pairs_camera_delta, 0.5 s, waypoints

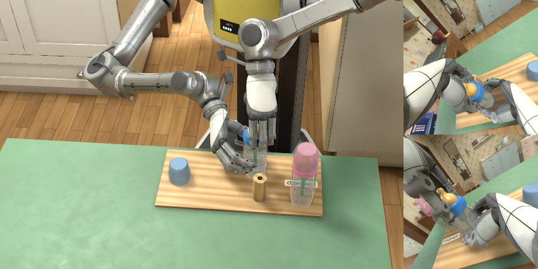R 129 52 1437, 82 56 -5, -47 63 -62, 51, tips 13 17 134, 25 83 135, 7 84 135, -11 82 131. L 127 -1 1383, 4 72 69, -6 -69 72, 54, tips 12 -13 134, 25 -83 136, 6 -84 136, -11 -79 131. Camera 1106, -4 -72 -70

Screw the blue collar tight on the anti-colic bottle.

R: position x=+0 y=+0 z=+0 rotation rx=+0.1 ry=+0.0 rz=+0.1 grip=-15 thumb thumb_x=+3 thumb_y=+38 thumb_z=-11 index index_x=-2 index_y=-21 index_z=-4 middle middle_x=-1 middle_y=-12 middle_z=-2 ring ring_x=+0 ring_y=-6 ring_z=-1 | L: position x=-1 y=+1 z=+1 rotation rx=+0.1 ry=+0.1 rz=+0.0 grip=-20 thumb thumb_x=+4 thumb_y=-41 thumb_z=-10 index index_x=-2 index_y=+22 index_z=-5 middle middle_x=+0 middle_y=+14 middle_z=-4 ring ring_x=+0 ring_y=+3 ring_z=+0
